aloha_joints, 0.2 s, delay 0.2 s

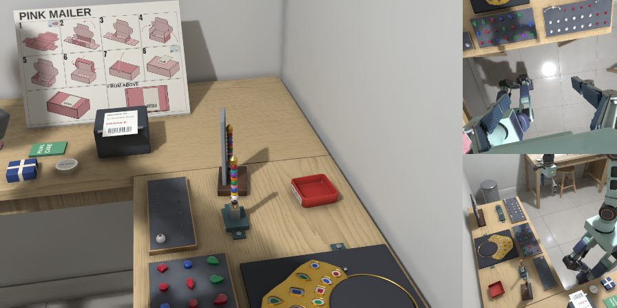R joints 58 5 6 99 -1 76 -51, 284 -327 273, 0 0 -100, 0 -100 0, 138. Torso joints 322. Base. Camera 448 -682 594, 22 82 -52, 96 -27 -2
[1.012, 0.086, 0.112, 1.722, -0.010, 1.334, -0.898, 1.00, 0.322, 0.000, 0.000, 0.000]

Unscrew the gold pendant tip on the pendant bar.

[1.013, 0.083, 0.112, 1.725, -0.009, 1.334, -0.899, 1.00, 0.322, 0.039, -0.041, 0.000]
